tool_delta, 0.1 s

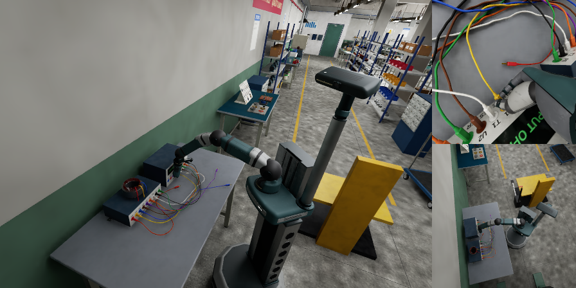R -199 1053 1293, -5 73 69, -25 65 -71, 0, tips 17 36 124, 17 58 125, 6 45 63. Base. Camera 1108, 4 51 86, 100 -8 0

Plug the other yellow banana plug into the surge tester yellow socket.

R502500500500500500501t500498500i500502500m500500500 B500500500
